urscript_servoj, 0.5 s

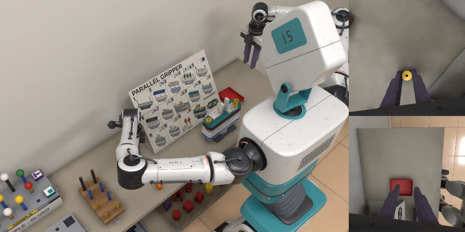R joints 132 45 -125 95 -61 86 134, 470 -270 1060, 0 1 -100, -100 8 0, 35. L joints 101 63 -115 98 93 -74 84, 460 362 869, 0 0 -100, 76 -65 0, 24. Torso joints 359. Base. Camera -320 747 2070, 54 -40 -74, -60 -80 0
servoj([2.3083, 0.7908, -2.1759, 1.6524, -1.0726, 1.5004, 2.3384]) # right
rq_move(184) # right
servoj([1.7630, 1.0913, -2.0010, 1.7118, 1.6218, -1.2988, 1.4575]) # left
rq_move(208) # left
set_torso([0.359])
set_base([0.000, 0.000, 0.0000])

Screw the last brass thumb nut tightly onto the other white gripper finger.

servoj([2.3077, 0.7912, -2.1761, 1.6517, -1.0728, 1.5002, 2.3374]) # right
servoj([1.8622, 1.0980, -1.9299, 1.8464, 1.6681, -1.4383, 1.5810]) # left
rq_move(255) # left
set_base([0.000, 0.000, 0.0002])
